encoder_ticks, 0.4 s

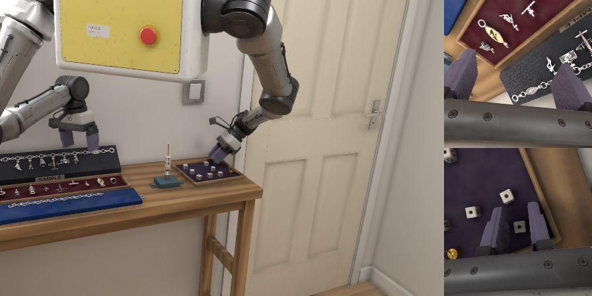R joints 50 17 -80 44 -71 67 -107, 529 -99 35, -30 57 -76, 88 47 0, 27. L joints -31 18 -1 139 22 -103 1, 202 258 133, 2 -11 -99, 28 96 -10, 94. Torso joints 586. Base. Camera -922 -379 567, 93 16 -32, 20 -98 8
2621,2244,1133,2552,1235,2810,826,27,1699,2257,2038,3630,2299,874,2054,94,586,0,0,2048

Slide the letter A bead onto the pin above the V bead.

2616,2238,1135,2538,1236,2807,819,27,1699,2257,2038,3630,2299,874,2054,94,586,0,0,2048
